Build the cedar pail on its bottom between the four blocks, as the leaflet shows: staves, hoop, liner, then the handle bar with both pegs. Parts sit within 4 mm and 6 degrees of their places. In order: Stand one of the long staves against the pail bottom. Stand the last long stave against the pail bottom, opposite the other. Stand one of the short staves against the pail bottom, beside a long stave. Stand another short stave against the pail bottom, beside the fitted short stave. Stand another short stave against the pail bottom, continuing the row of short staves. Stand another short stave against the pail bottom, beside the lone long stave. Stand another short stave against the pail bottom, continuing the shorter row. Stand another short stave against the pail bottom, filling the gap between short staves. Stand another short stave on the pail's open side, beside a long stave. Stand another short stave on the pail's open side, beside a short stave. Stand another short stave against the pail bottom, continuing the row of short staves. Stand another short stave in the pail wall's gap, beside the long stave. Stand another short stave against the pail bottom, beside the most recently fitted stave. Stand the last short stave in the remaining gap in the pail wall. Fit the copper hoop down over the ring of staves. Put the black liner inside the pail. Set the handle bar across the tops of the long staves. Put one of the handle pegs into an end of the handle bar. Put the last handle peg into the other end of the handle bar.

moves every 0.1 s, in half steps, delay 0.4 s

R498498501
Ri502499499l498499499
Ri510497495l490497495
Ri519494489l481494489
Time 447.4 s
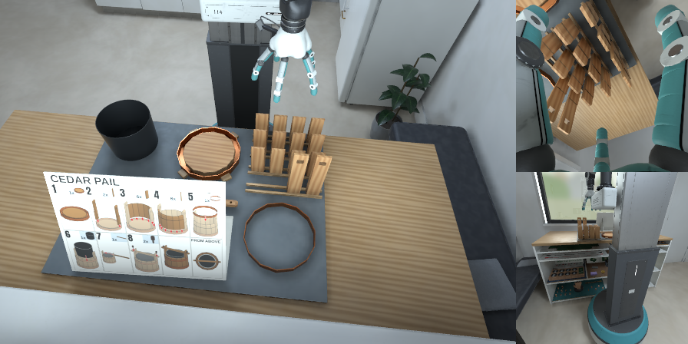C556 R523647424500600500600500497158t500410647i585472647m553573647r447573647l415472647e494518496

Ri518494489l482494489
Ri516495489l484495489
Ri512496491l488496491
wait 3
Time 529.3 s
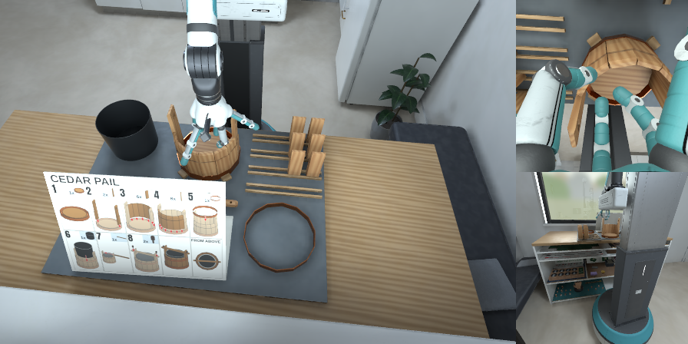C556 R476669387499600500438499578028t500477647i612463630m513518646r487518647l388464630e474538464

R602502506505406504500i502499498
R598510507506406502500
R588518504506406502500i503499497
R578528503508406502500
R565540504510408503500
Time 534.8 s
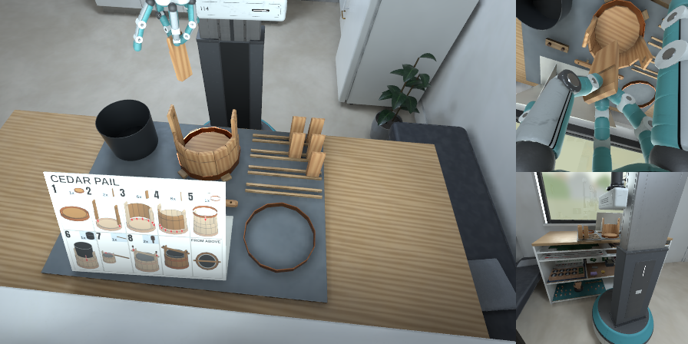C556 R450616420494599491579499439007t500488647i597468642m507510646r493509647l411471645e472515518

R491630504
R498632501499500502500
R500628500
R502612501
R501592502
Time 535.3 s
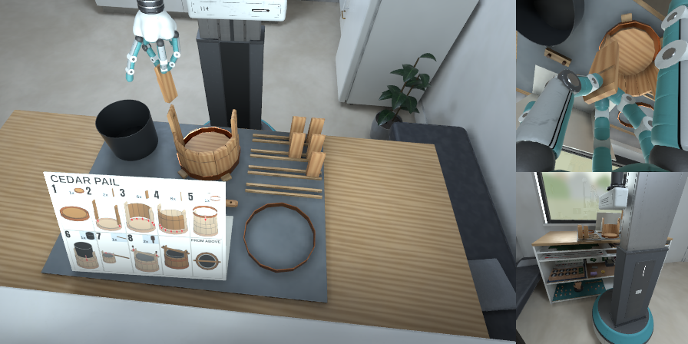C556 R438640425494599490585500448007t500488647i597468642m507510646r493509647l411471645e467516508

R501566502
R499544502
R499522502
hold
hold
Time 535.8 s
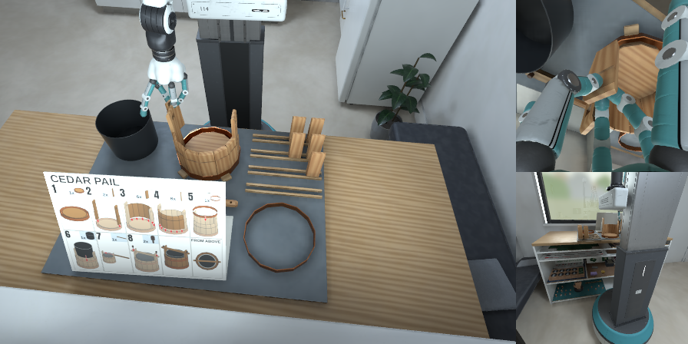C556 R438674425494599490586500448007t500488647i597468642m507510646r493509647l411471645e460525485

hold
R506502500499498502500
R516506496
R523510494501498502500
R524512490501498504500
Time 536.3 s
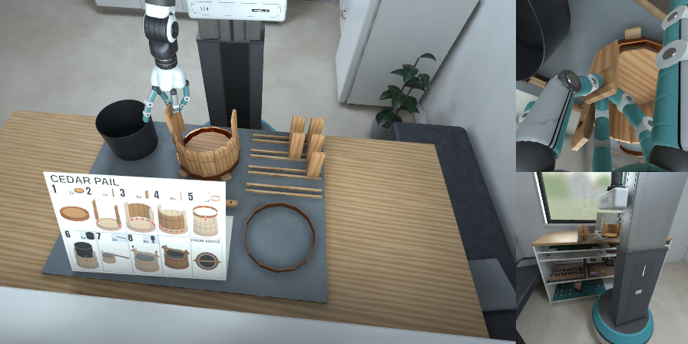C556 R438678425493599490586500448007t500488647i597468642m507510646r493509647l411471645e458528480

R517512490499498502500
R508514494
R501518498
R498520499
R498520501t500515491m496490494r504488493
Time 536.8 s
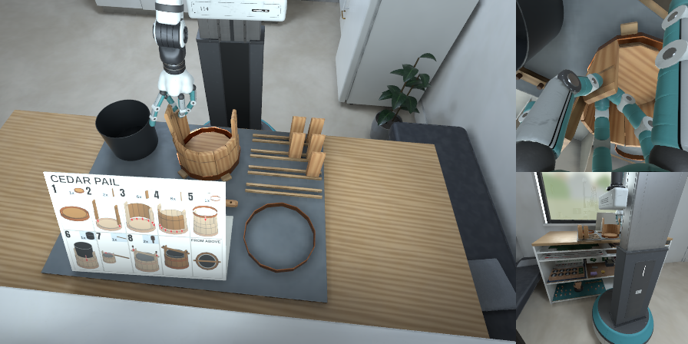C556 R443681422491599490586503450007t500488647i597468642m507510646r493509647l411471645e460529477

R499520502
R499516502
R499510502
R499504502
hold
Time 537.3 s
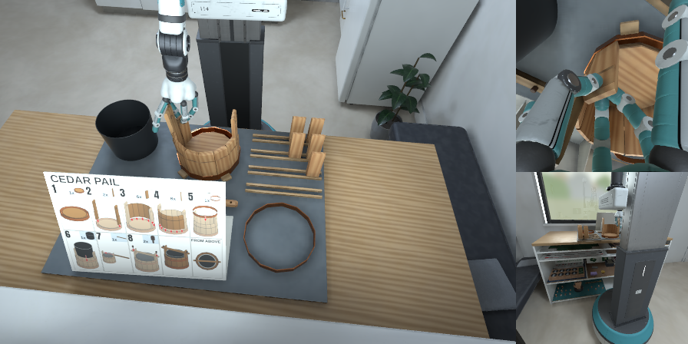C556 R443686421491599490587503450007t500488647i597468642m507510646r493509647l411471645e460533472

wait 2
R498500501t500508496i501500499m498495497r502494497
R498502501t500499500i501500500m500499500r500499500
R499500502m500501500r500501500
Rm501501500r499501500
R499498502t500500499
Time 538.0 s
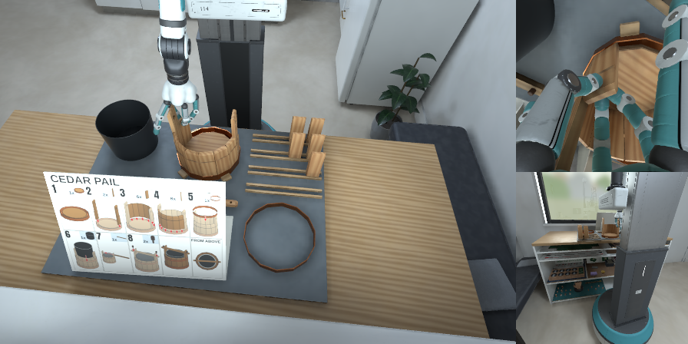C556 R443688421491599490587503450007t500488647i597468642m507510646r493509647l411471645e459534470

R499494504t500499499m501501499r499501499l498500499
R499484502t500495499i501499499m503504499r496504499l497499499
R499470502500504500500t500491499i508497494m505507500r494508499l488496493
R506452502501510498500t500493500i510497492r495507500l487496492
R516436500499516498500t500497500i510497492m503504501l485495489
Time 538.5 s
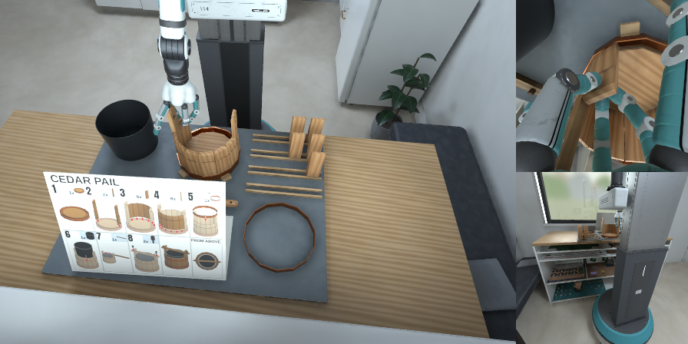C556 R443689421491599490587503450011t500485647i598468641m508511647r492511647l411471645e459534470

R534422497499524496500i508497493l488496491
R552414492502530494500i506498495
R574422488502534494500l495498496
R594434485502534494500l497499497
R611454481502534494500i501500499
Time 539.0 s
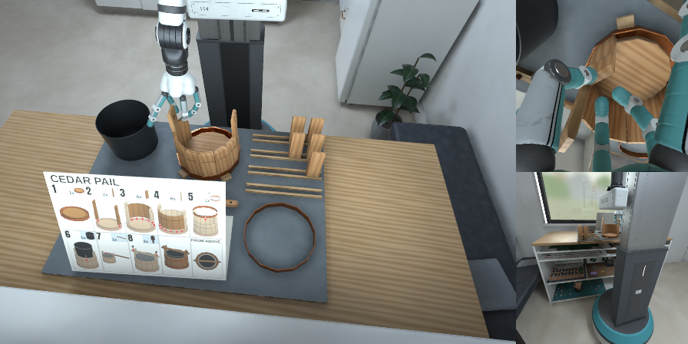C556 R444680421491599490584502445027t500477646i605466636m512517646r487517646l400467639e462528478

R624472481502534494500
R631486479502532494500l499500499
R633494479502530494500
R633500479502528494500
R631506479500528494500
